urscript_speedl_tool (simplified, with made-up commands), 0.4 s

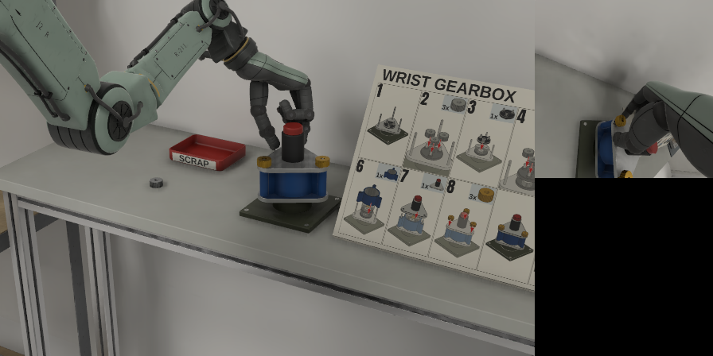R 33 588 1493, 15 96 -25, 91 -3 42, 19, tips 19 32 148, 19 86 151, 8 53 90, -13 49 80. Camera 708, 0 41 91, 100 0 0

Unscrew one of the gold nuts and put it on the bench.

speedl(in_tool([0.041, 0.008, -0.011, 0.00, 0.00, 0.00]), a=5)
rq_move(223)
set_thumb([0.000, 0.000, 0.000])
set_index([0.001, -0.010, -0.003])
set_middle([0.000, 0.000, 0.000])
set_ring([0.000, 0.000, 0.000])
